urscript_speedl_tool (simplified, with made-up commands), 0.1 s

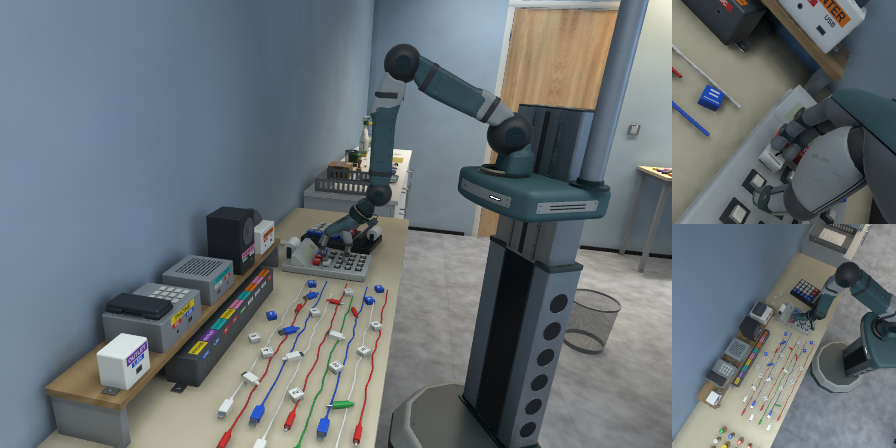R 23 513 1196, -1 100 0, -99 -1 13, 39, tips 15 21 125, 24 75 126, 7 75 126. Base. Camera 1373, 2 32 95, 100 -5 0

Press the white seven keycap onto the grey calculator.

speedl(in_tool([-0.002, 0.004, -0.006, 0.00, 0.00, 0.00]), a=5)
rq_move(153)
set_thumb([0.000, 0.000, 0.000])
set_index([-0.002, -0.023, -0.007])
set_middle([0.000, 0.000, 0.000])
set_base([0.000, 0.000, 0.00])
